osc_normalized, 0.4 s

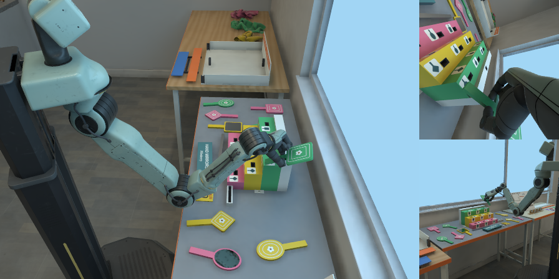R 691 -169 207, 55 -25 -80, 55 83 12, 7, tips 22 37 128, 24 72 131, 8 53 76, -13 51 67. Base. Camera 108 -868 994, 29 72 -63, 93 -38 -1

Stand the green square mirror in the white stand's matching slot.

[0.223, 0.498, 0.191, -0.199, -0.350, 0.053, 1.00, 0.000, 0.000, 0.000, 0.000, 0.000, 0.000, 0.000, 0.000, 0.000, 0.000, 0.000, 0.000, 0.000, 0.000, 0.000]
